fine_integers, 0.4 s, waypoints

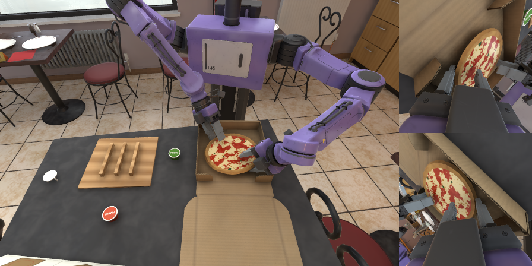R 409 30 886, 30 50 -81, -42 -70 -58, 47. L 492 163 885, -30 -50 -81, -42 -70 58, 48. Base. Camera 931 131 1455, -66 -21 -72, -28 96 -3
40915,3050,88618,-24449,6763,-2193,4743,49214,16315,88514,24403,-6753,-2230,4792,0,0,0

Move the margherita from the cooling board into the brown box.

40868,2893,88125,-25937,7263,-1698,4767,49225,16456,88064,25927,-7193,-1650,4767,0,0,-2
